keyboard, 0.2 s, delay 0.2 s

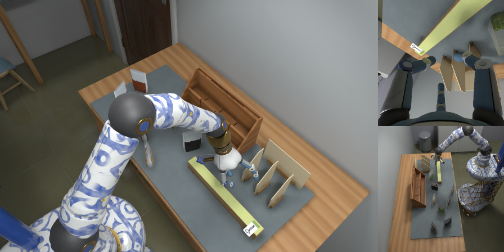R 157 911 468, 33 91 -26, 59 1 81, 70, tips 0 -21 147, 32 19 147, -61 35 147. Base. Camera 1078, 0 79 61, 100 0 0

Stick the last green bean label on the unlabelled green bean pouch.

> a1 f18 s33 k9 q9
